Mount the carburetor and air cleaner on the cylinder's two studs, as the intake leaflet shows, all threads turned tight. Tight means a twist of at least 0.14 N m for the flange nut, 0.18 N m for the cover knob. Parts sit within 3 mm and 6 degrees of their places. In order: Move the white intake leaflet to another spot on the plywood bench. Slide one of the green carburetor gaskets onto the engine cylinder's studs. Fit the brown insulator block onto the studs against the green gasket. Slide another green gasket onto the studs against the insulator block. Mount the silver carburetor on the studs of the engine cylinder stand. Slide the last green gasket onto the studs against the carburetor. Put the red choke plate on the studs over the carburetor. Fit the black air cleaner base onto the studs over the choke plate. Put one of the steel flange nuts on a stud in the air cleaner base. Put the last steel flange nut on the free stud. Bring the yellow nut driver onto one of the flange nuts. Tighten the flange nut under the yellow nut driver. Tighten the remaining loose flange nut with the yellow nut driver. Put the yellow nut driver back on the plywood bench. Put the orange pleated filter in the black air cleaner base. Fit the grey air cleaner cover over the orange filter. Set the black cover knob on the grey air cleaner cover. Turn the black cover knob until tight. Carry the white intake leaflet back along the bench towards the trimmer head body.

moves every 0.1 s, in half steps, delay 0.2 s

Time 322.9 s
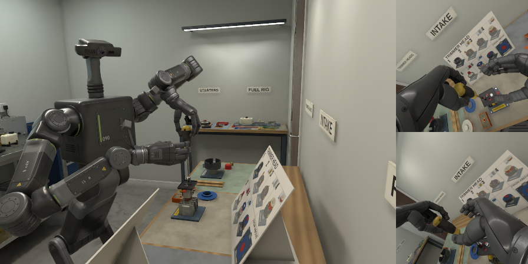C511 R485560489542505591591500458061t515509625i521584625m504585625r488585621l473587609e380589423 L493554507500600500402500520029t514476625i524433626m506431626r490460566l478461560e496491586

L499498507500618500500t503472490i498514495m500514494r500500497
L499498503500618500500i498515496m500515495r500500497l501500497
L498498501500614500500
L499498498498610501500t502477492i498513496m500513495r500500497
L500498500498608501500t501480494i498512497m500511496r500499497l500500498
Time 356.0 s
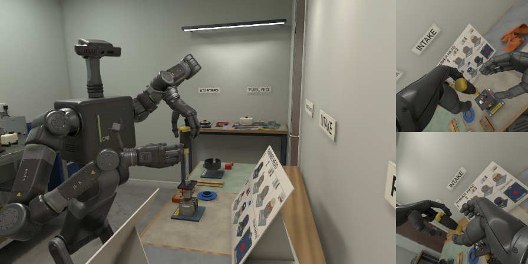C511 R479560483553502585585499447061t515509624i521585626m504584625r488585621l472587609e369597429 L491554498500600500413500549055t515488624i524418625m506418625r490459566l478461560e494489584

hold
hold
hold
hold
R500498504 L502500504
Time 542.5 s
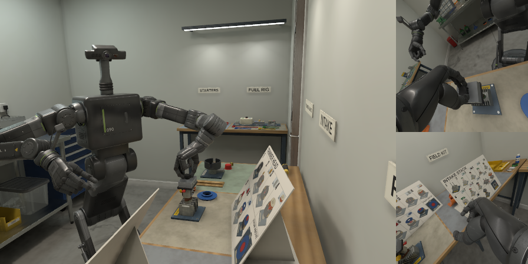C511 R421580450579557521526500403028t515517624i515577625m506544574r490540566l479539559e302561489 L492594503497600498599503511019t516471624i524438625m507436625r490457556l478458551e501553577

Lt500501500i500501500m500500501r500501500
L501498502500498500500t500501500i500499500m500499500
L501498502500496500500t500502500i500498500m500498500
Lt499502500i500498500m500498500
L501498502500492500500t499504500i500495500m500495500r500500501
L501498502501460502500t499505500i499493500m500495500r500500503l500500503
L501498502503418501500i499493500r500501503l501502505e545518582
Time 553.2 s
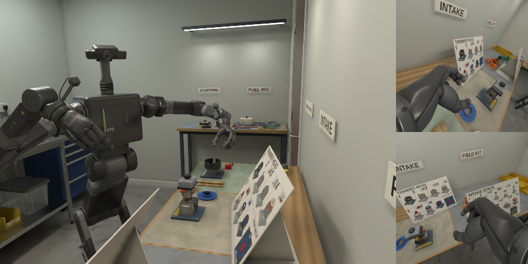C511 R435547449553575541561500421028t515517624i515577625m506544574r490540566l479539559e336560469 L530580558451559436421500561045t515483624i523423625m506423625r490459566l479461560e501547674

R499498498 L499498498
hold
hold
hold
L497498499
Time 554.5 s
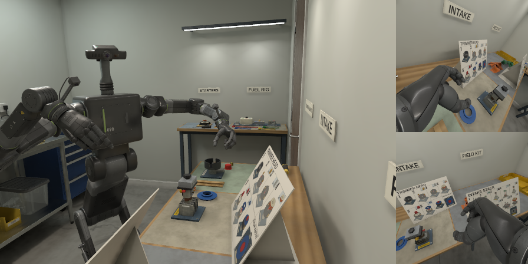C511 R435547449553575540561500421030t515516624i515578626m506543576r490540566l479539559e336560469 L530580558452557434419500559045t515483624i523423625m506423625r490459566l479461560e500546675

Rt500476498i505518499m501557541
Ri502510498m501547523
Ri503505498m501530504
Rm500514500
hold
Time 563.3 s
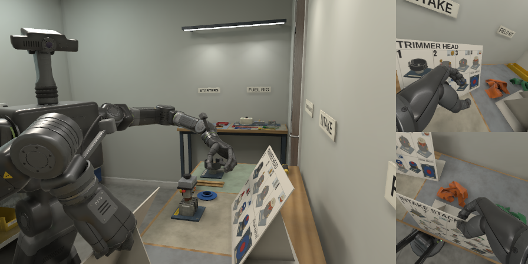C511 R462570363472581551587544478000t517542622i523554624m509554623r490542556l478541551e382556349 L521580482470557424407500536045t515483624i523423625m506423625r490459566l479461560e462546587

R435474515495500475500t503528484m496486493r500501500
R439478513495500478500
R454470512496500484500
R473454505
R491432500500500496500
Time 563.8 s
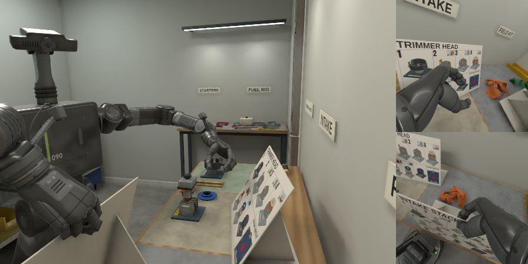C511 R448565367489588547594525476000t517542622i523554624m508554623r490543556l478542551e363558346 L521580482470557424407500536045t515483624i523423625m506423625r490459566l479461560e462546587

R498412496501504497500
R493398492502512495500
R483390486502520492500
R474390482502528487500
R470392478503532485500
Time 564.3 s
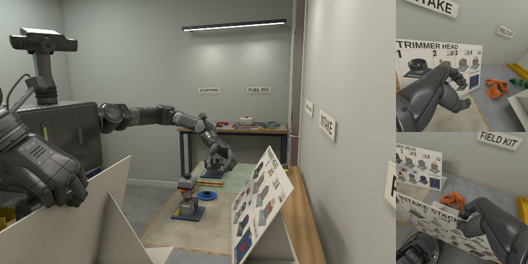C511 R446547366495588547594521471000t517542622i523555624m507554623r490543556l478542551e366551345 L521580482470557424407500536045t515483624i523423625m506423625r490459566l479461560e462546587

R470394478503534485500
R470396478501534486500e477444495
R471396480500536484500e473440497
R471398480499536485500e475438500
R473400483499534485500e480444502
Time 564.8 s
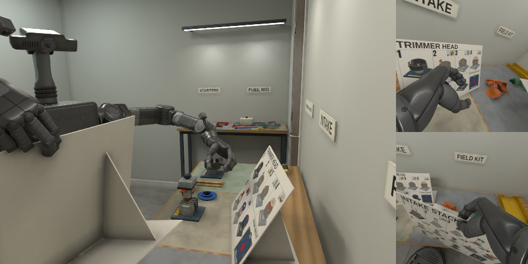C511 R440523361518587546585511448000t517543622i523555624m507554623r490543556l478542551e362539344 L521580482470557424407500536045t515483624i523423625m506423625r490459566l479461560e462546587

R473404480497534486500e489446504
R479420486498526488500e493458504
R488456491
R497486499501504497500
R500498500
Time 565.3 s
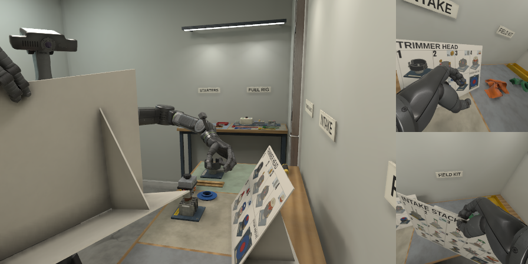C511 R435502357539584538569501428000t517543622i523555624m507554623r490543556l478542551e359528344 L521580482470557424407500536045t515483624i523423625m506423625r490459566l479461560e462546587

hold
hold
hold
B500501502
Rt503527485i497484492m498486491 B500502509
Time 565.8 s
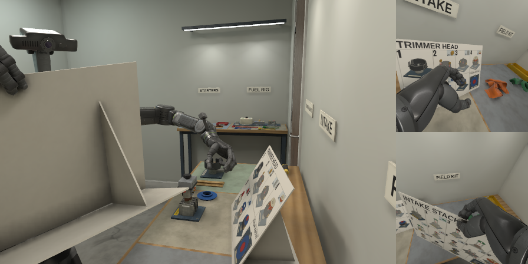C511 R435501357539584538569501427000t517543622i523555624m507554623r490543556l478542551e359528344 L521580482470557424407500536045t515483624i523423625m506423625r490459566l479461560e462546587

B500503520
B500504531
Rm501488493 B501505541
B501506551
B501508560
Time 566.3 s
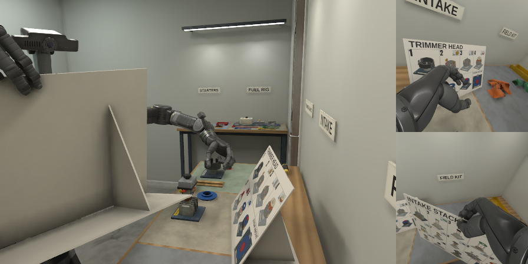C511 R443501361537584540573501432000t516543622i522556624m503552622r490543556l478542551e371528344 L521580491475558422405500530045t515483624i523423625m506423625r490459566l479461560e454546595

B500509566
B501510572
B501510579
B501511583
B500511584
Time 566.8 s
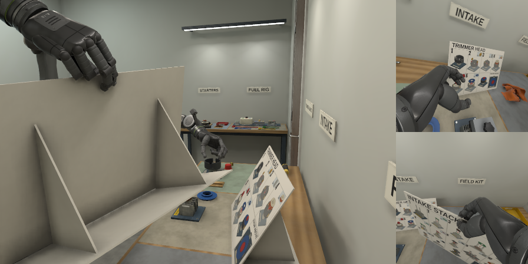C511 R470501382527584547587501450000t517543622i522556624m504553623r490543556l478542551e405528349 L516580526494557418400500508045t515483624i523423625m506423625r490459566l479461560e425546612

B500511585
Rt502526485i498483491 B501511584
B501511583
B501510580
B500509574
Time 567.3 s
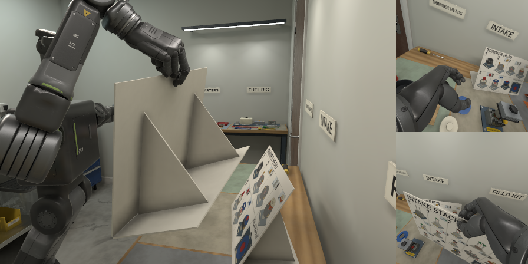C511 R496501417511584553598501478000t517542622i524555624m504553623r490543556l478542551e444528366 L497580568518557420402500478045t515483624i523423625m506423625r490459566l479461560e386546624

Rt502527485i495485493 B501509567
B501508561
B501507553
B500506544
Rt502526486i498483492 B500505534
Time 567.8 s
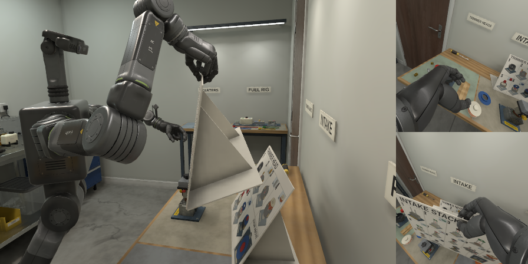C511 R509501451498584554600500503000t516542622i522555624m504553623r490543556l478542551e470528387 L473580598537557427411500455045t515483624i523423625m506423625r490459566l479461560e353546624

B500503523
B500501512
B502502504
B506507500
B513514501
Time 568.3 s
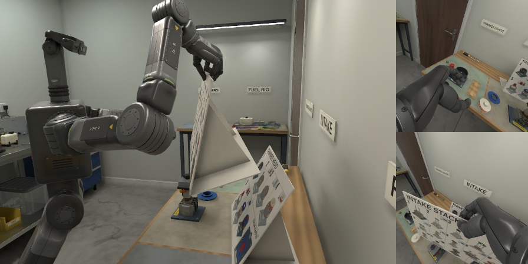C511 R512501464493584554599500512000t515543621i520555624m504553623r490543556l478542551e477528395 L462580607544557431415500447045t515483624i523423625m506423625r490459566l479461560e343546623

B520521503
B526528505
Ri500482491 B531535506
B536541507
B541545507
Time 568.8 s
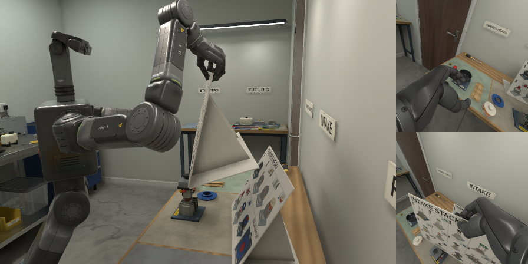C511 R516501476493584554599500513000t515543621i520556624m504552622r490543556l478542551e483528411 L466579619544558431416500446045t515483624i523423625m506423625r490459566l479461560e347546637

B544549508
B546551508
B548554509
Rt501526487i497483492 B549555508
B549555509
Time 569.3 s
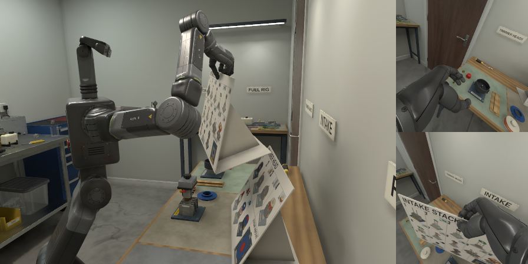C511 R527501511491584554599500516000t516542622i523555624m504553623r490543556l478542551e496528446 L472580652546558433417500444045t515483624i523423625m506423625r490459566l479461560e353546668

B548554508
B546552508
Rt501528485i495485492m501487492 B544549508
B541545508
B537540507
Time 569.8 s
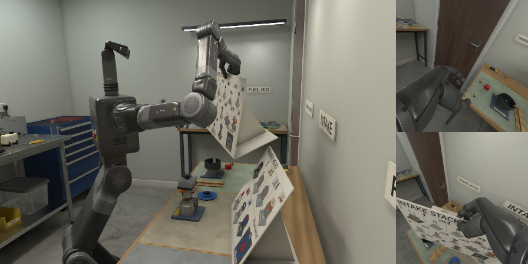C511 R538501552489584553598501519000t516541622i525553624m504553623r490543556l478542551e508528484 L479580691548557434419500441045t515483624i523423625m506423625r490459566l479461560e359546701

B531534505
B526529504
B520522503
B514515503
B507508502
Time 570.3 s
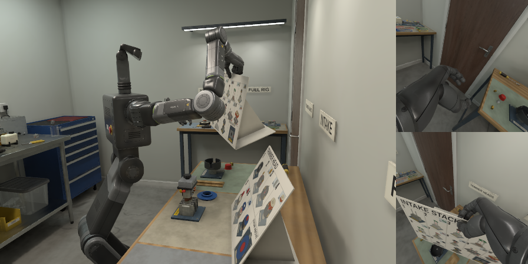C511 R545501578488584553598501521000t515542622i523554624m505553623r490543556l478542551e516528507 L483580717549557435420500440045t515483624i523423625m506423625r490459566l479461560e362546722

hold
hold
hold
hold
hold
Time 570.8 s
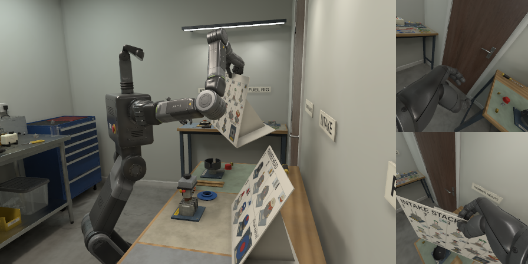C511 R545501581488584553598500521000t515542622i523554624m505553623r490543556l478542551e517528510 L483580720550558435420500439045t515483624i523423625m506423625r490459566l479461560e363546725

hold
hold
hold
hold
R515532499497508504500
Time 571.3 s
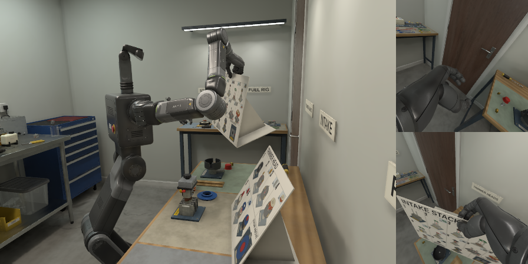C511 R546501582488584553598501521000t515542622i523554624m505553623r490543556l478542551e517528511 L483580720550557435421500439045t515483624i523423625m506423625r490459566l479461560e363546725

R532570501493516508500
R547600502489522513500
R550604500489522513500
R551606502490524515500
R550608500490524515500
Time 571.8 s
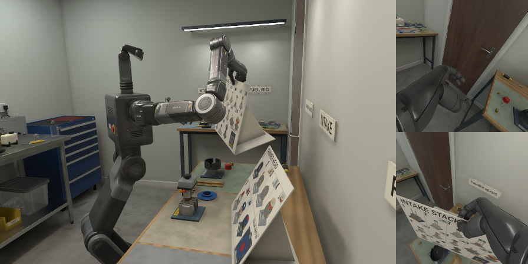C511 R552515582488586550599507511000t515542622i523554624m505553623r490543556l478542551e516534508 L483580720550557435421500439045t515483624i523423625m506423625r490459566l479461560e363546725

R548604501492524514500
R548606501492524514500
R539602501493520513500
R532600501494516510500e493526492
R518584499497510506500e491518487
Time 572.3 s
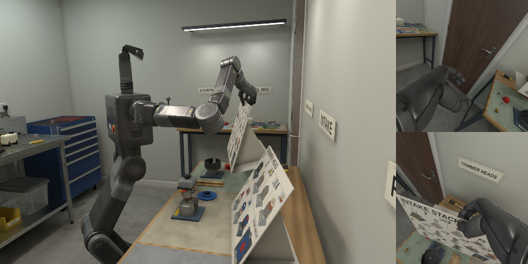C511 R564540583487588546598519491000t515542622i523554624m505553623r490543556l478542551e515542507 L483580720550557435421500439045t515483624i523423625m506423625r490459566l479461560e363546725

R508568498
R499550498
R497534499
R497518499
hold
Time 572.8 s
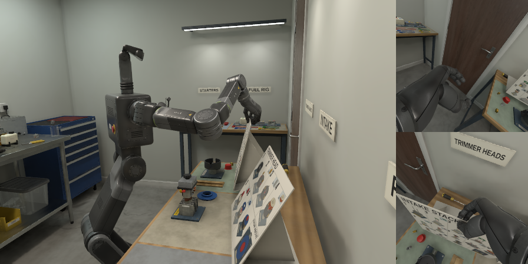C511 R567559583486588545596523485000t515542622i523554624m505553623r490543556l478542551e513546503 L483580720550557435421500439045t515483624i523423625m506423625r490459566l479461560e363546725

hold
hold
R499506498
R499514498
R504520498499500503500
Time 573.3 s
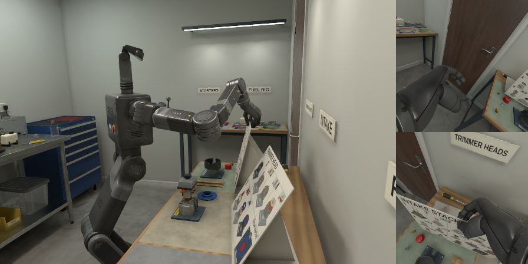C511 R567561583486588545596522485000t515542622i523554624m505553623r490543556l478542551e512547503 L483580720550557435421500439045t515483624i523423625m506423625r490459566l479461560e363546725

R511516496500500504500
R527514495501500511500
R540514494502500517500
R551514493503500521500
R554516491503500521500
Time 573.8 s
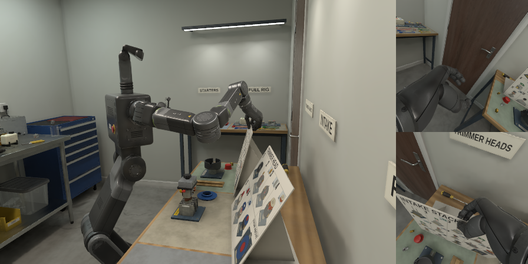C511 R570565582482587546595527485000t515542622i523554623m505553623r490543556l478542551e514548505 L483580720550557435421500439045t515483624i523423625m506423625r490459566l479461560e363546725

R552516492503502521500
R548518492503502519500t503527486i497484492m500486491
R542518493502500517500
R536518491501500515500
R527512495502500512500i496484492m498489494
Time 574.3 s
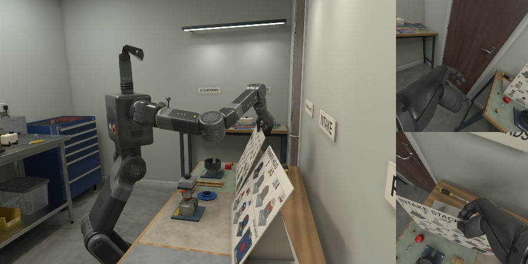C511 R583570580467581548588544486000t516541622i524553623m508553623r490543556l478542551e519549514 L483580720550558435421500439045t515483624i523423625m506423625r490459566l479461560e363546725

R516508496
R505502497
R499500498500500500500
Rt502528485i494483491
hold
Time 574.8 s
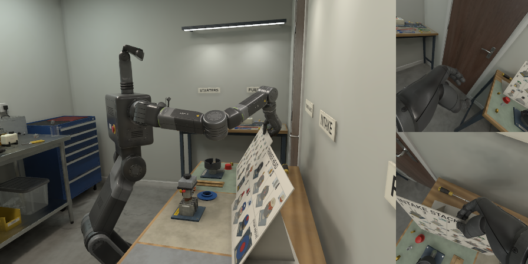C511 R587572580462579549586550487000t517541622i526553623m508553623r490543556l478542551e521549519 L483580720550557435421500439045t515483624i523423625m506423625r490459566l479461560e363546725

R499498498
Ri498485492
hold
R499500498t502515494i500492497m498494497
Rt501500500i501500500m501500500
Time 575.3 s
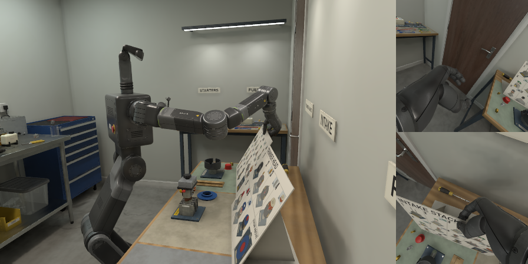C511 R587572580462578549586550487000t515541622i520553623m508553623r490543556l478542551e521549519 L483580720550557435421500439045t515483624i523423625m506423625r490459566l479461560e363546725

Rt501499500i501501500m501501500
Rt500499500i501502500m501502500
Rt500499499i500503500
Rt500499499i500504500m500502499
Rt500490500i501511501m501509500r500498503l500499503
Rt500482501i501517502m500515501r500497504
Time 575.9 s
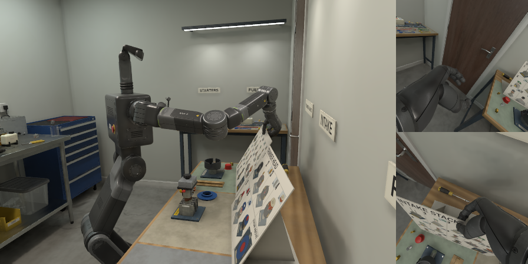C511 R587572580462579549586550487003t516537623i521555623m508556623r490543556l478542551e521549519 L483580720550557435421500439045t515483624i523423625m506423625r490459566l479461560e363546725

Rt500479501i502518502m499517502r500498506l501498506
Rt500487501i502513501l500499503
Rm498506501l500500503
Rr500500502l500500502
Rr500500502
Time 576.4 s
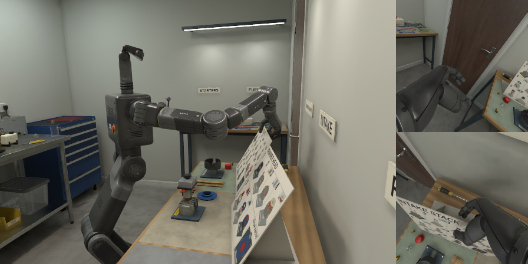C511 R587572580462579549586550487043t515517624i523575625m508575625r490540562l478540556e521549519 L483580720550557435421500439045t515483624i523423625m506423625r490459566l479461560e363546725

Rr500500502
Rr500500502l501500501
Rr500500502e503512510
Re503528519
Rl500499501e505536525
Re505534527
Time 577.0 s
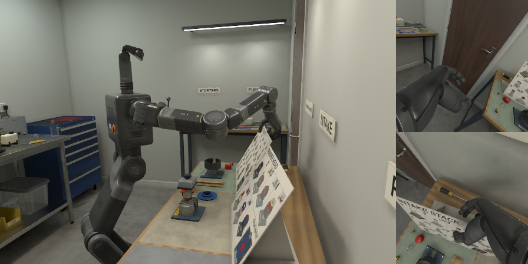C511 R587572580462579549586550487045t515516624i524576625m506576625r490540566l479540559e521551520 L483580720550558435421500439045t515483624i523423625m506423625r490459566l479461560e363546725

Re504532528
Re503532530
Re503530530
R502490495
R511472483
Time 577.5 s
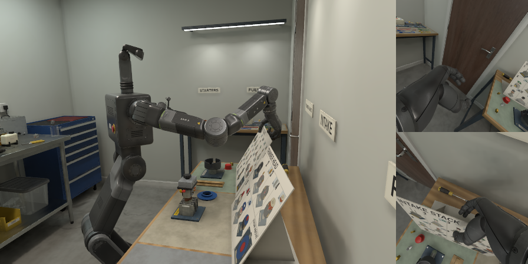C511 R587572580462578549586550487045t515516624i524576625m506576625r490540566l478539559e522559527 L483580720550557435421500439045t515483624i523423625m506423625r490459566l479461560e363546725

R520452471
R523442462
R512438450505502497500
R488436429511504492500
R464442406518508488500
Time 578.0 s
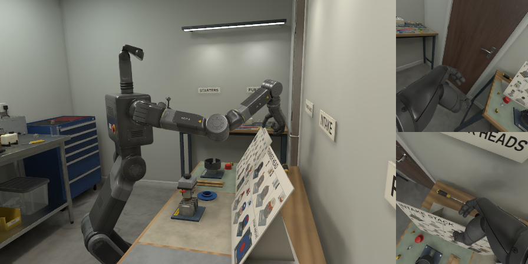C511 R591561572463578551586549487045t515516624i524576625m506576625r490540566l478539559e524552529 L483580720550557435421500439045t515483624i523423625m506423625r490459566l479461560e363546725

R443456392521510484500e444526382
R431470394523510483500e428530373
R429482409519510485500e417524377
R433490423518508488500e416522398
R436494433515508490500e425532425
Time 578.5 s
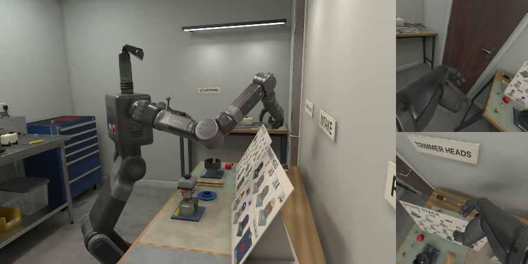C511 R580553551476573564590541487045t515516624i524576625m506576625r490540566l478539559e511557503 L483580720550558435420500439045t515483624i523423625m506423625r490459566l479461560e363546725

R437498439515506490500e432548451
R438502441512508489500e439560467
R432508435512508489500e440574483
R420512425512510489500e433586491
R409520418514512488500e420584491
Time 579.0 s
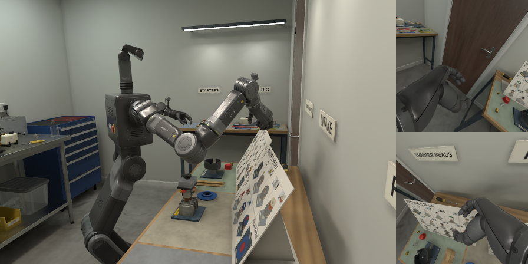C511 R565552537488567573593533485045t515516624i524576625m506576625r490540566l478539559e494569491 L483580720550557435421500439045t515483624i523423625m506423625r490459566l479461560e363546725

R403526414511512487500e401578486
R399532416509512488500e388568484
R398534422509512488500e379558487
R398538426508512489500e369550490
R399540428505512488500e360540495
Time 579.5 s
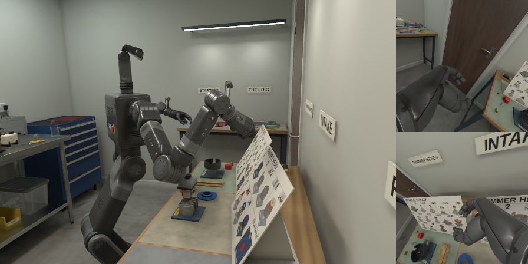C511 R543558518503561579595524478045t515516624i524576625m506576625r490540566l478539559e471586488 L483580720550557435420500439045t515483624i523423625m506423625r490459566l479461560e363546725

R400546430503512489500e363540509
R398548431504512491500e367536520
R399548437502510492500e379532532
R400550438502510492500e389530543
R399552441500510491500e386520546
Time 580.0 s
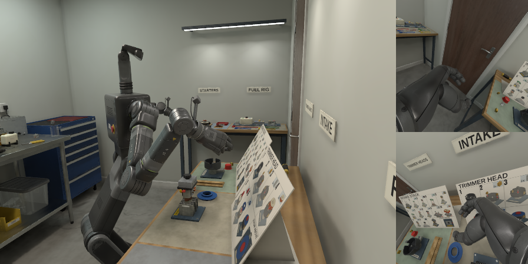C511 R519568501517557580594516469045t515516624i524576625m506576625r490540566l478539559e440595491 L483580720550557435420500439045t515483624i523423625m506423625r490459566l479461560e363546725

R400554443498512492500e395516551
R400554443496512493500
R400556443498510492500
R400558447499508494500e420500553
R401558449497510495500e422492550
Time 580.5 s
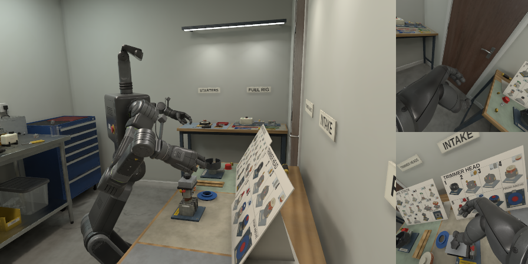C511 R495580487529557577591508460045t515516624i524576625m506576625r490540566l478539559e417600504 L483580720550557435420500439045t515483624i523423625m506423625r490459566l479461560e363547725

R400558447495510496500
R401560449496510493500
R405560452496510493500
R414554456495510496500
R436540467496506497500
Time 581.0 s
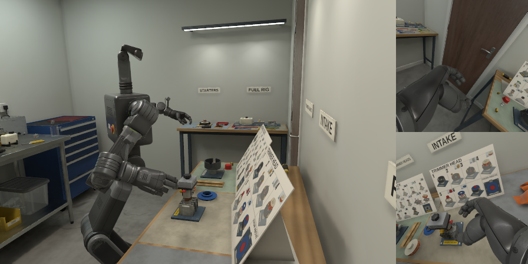C511 R471595475538556573588502453045t515516624i524576625m506576625r490540566l478539559e404600515 L483580720550557435420500439045t515483624i523423625m506423625r490459566l479461560e363547725

R467522482
R493506495
hold
hold
hold
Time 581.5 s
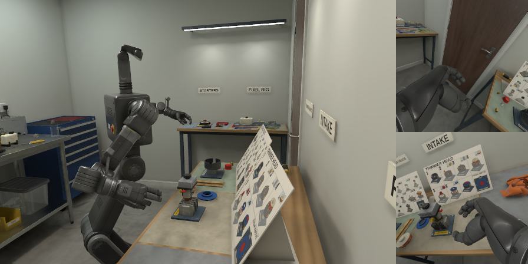C511 R462600471541557571587500450045t515516624i524576625m506576625r490540566l478539559e401599517 L483580720550557435421500439045t515483624i523423625m506423625r490459566l479461560e363547725

hold
R504500500
R507500501
hold
hold
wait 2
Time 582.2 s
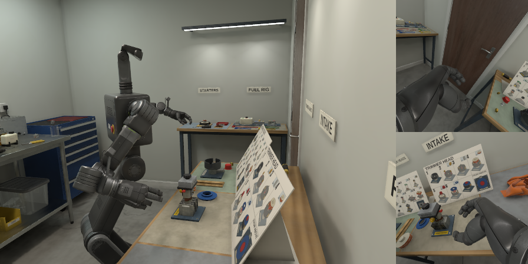C511 R463600471541557571587500450045t515516624i524576625m506576625r490540566l478539559e401599517 L483580720550557435421500439045t515483624i523423625m506423625r490459566l479461560e363547725

hold
hold
hold
hold
hold
